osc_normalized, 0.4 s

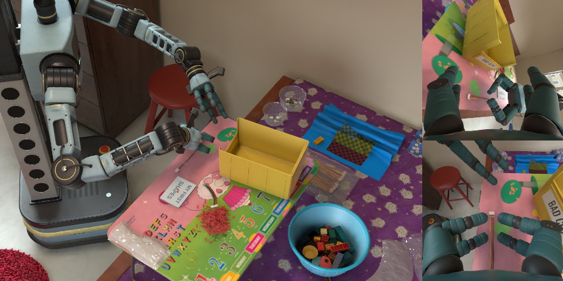R 477 -350 771, 48 52 -70, 74 -68 0, 13, tips 19 -14 109, 19 15 109, -19 15 109, -19 -15 109. L 531 -306 836, 24 -92 -32, -36 -39 85, 112, tips 19 66 131, 19 -66 131, -19 -68 131, -19 66 131. Camera 274 -1676 2259, 12 66 -75, 98 -18 0

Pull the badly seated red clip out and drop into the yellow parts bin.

[0.004, -0.002, 0.003, -0.001, 0.008, -0.002, 0.78, 0.000, 0.000, 0.000, 0.000, 0.000, 0.000, 0.000, 0.000, 0.000, 0.000, 0.000, 0.000, 0.053, 0.078, -0.075, 0.203, -0.564, -0.142, -1.00, 0.000, 0.000, 0.000, 0.000, 0.000, 0.000, 0.000, 0.000, 0.000, 0.000, 0.000, 0.000]
